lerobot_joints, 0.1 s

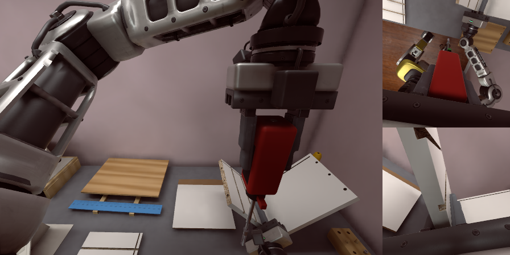R joints 56 16 -108 80 124 54 80, 534 57 896, 86 50 0, 34 -58 74, 15. L joints 122 27 -86 101 -48 99 110, 326 55 1231, -14 -8 -99, 51 -86 0, 42. Torso joints 466. Base. Head 31 27. Camera 120 48 1370, 76 46 -45, 52 -86 0
{"right_j1.pos": 55.6, "right_j2.pos": 15.5, "right_j3.pos": -108.3, "right_j4.pos": 79.6, "right_j5.pos": 124.2, "right_j6.pos": 54.5, "right_j7.pos": 79.7, "right_grip.pos": 13, "left_j1.pos": 122.4, "left_j2.pos": 27.4, "left_j3.pos": -86.2, "left_j4.pos": 101.0, "left_j5.pos": -48.4, "left_j6.pos": 98.9, "left_j7.pos": 110.1, "left_grip.pos": 38, "t1.pos": 466.3, "forward.pos": 0.0, "left.pos": 0.0, "turn_left.pos": 0.0, "pan.pos": 31.2, "tilt.pos": 26.5}

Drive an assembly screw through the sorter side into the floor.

{"right_j1.pos": 57.3, "right_j2.pos": 15.9, "right_j3.pos": -109.7, "right_j4.pos": 80.7, "right_j5.pos": 124.6, "right_j6.pos": 55.1, "right_j7.pos": 70.5, "right_grip.pos": 0, "left_j1.pos": 122.6, "left_j2.pos": 27.4, "left_j3.pos": -86.2, "left_j4.pos": 101.0, "left_j5.pos": -48.3, "left_j6.pos": 99.0, "left_j7.pos": 110.3, "left_grip.pos": 29, "t1.pos": 466.8, "forward.pos": -0.3, "left.pos": 0.1, "turn_left.pos": 0.0, "pan.pos": 31.3, "tilt.pos": 26.5}
